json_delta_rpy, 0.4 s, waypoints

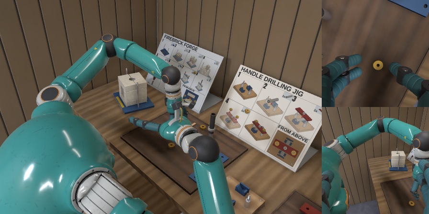R 301 -92 362, 1 99 -14, 100 -2 -1, 126, tips 0 -75 146, 12 74 147, -12 74 147. L 499 59 122, 9 -15 -99, -87 -50 -1, 42, tips 0 30 145, 12 -29 146, -12 -29 146. Base. Camera -75 -728 895, 43 70 -57, 85 -53 0

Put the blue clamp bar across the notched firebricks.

{"right": {"position": {"x": -0.3, "y": -0.1, "z": 0.4}}, "left": {"position": {"x": 33.7, "y": -154.8, "z": -51.2}, "rotation": {"roll": 2.9, "pitch": 2.0, "yaw": -17.9}, "grip": 0.34, "thumb": {"thumb_x": 0.0, "thumb_y": 0.0, "thumb_z": 0.1}, "index": {"index_x": 0.0, "index_y": -0.5, "index_z": 0.1}, "middle": {"middle_x": 0.0, "middle_y": -0.5, "middle_z": 0.1}}}
